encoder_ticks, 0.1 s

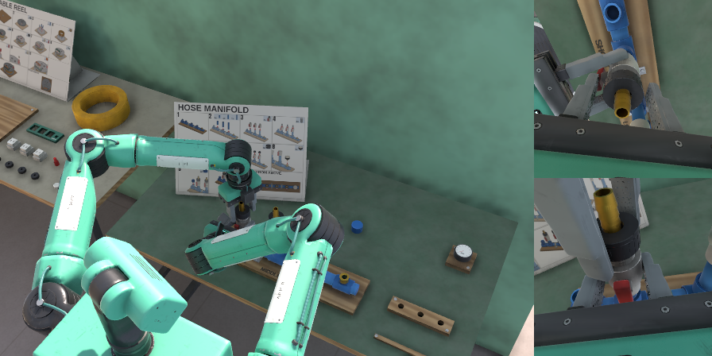R joints 106 -7 -123 103 -147 87 -52, 609 118 132, 94 1 -34, 1 -100 0, 41. L joints 108 29 -106 93 -75 83 -54, 611 118 176, -1 1 -100, 91 -42 -1, 56. Torso joints 545. Base. Camera -299 -540 1443, 59 37 -71, 49 -87 -5
3254,1963,650,3217,371,3038,1457,41,3275,2377,845,3110,1195,2996,1439,56,545,0,0,2048

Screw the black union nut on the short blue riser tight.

3254,1963,650,3216,373,3037,1455,32,3292,2372,823,3110,1207,2980,1740,56,545,0,0,2048
